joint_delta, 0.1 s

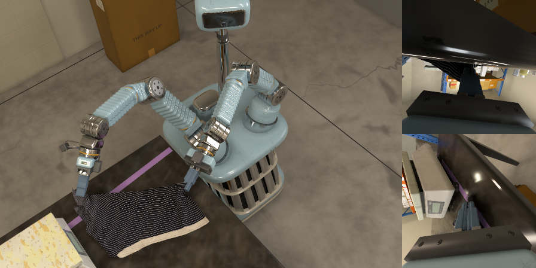R joints 1 -25 -47 71 -29 57 -112, 143 -756 954, 41 -65 -64, -56 37 -74, 3. L joints -86 51 -33 64 53 16 -40, 341 -472 935, 36 -90 -24, 93 37 1, 2. Torso joints 243. Camera 1017 -846 2250, -50 33 -80, 62 78 -6

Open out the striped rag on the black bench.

R502498492500504520500501 L501499501500500500499501
